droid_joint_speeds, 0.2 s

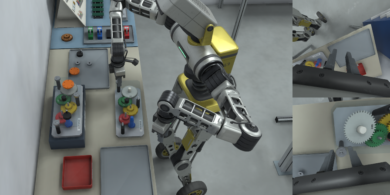R joints 99 47 -114 122 -94 72 -99, 354 -169 943, -1 0 -100, 11 99 0, 38. L joints 135 77 -116 122 -72 100 -9, 333 325 1122, 0 0 -100, 80 59 1, 26. Torso joints 465. Base. Camera 726 1016 2261, -27 -60 -76, -93 36 5

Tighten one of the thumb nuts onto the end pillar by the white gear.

[0.00, 0.00, 0.00, 0.00, 0.00, 0.00, -0.01, 1.00, 0.00, 0.00, 0.00, 0.00, 0.00, 0.00, 0.00, 0.76, 0.000, 0.000, 0.000, 0.00]
